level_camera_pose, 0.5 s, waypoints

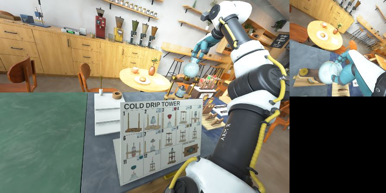R 308 63 604, 0 100 -1, 1 1 100, 38, tips 15 18 125, 23 71 125, 7 71 125, -11 43 56, -22 41 51. Base. Head -57 23. Camera 1239, 12 51 85, 97 -23 0
R577516401500600499501501600038t500500500i500500500m500500500r500500500l500500500 B500500500 E500500

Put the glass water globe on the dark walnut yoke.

R577519401500600499501501600023t501526493i498486496m500489497r501500500
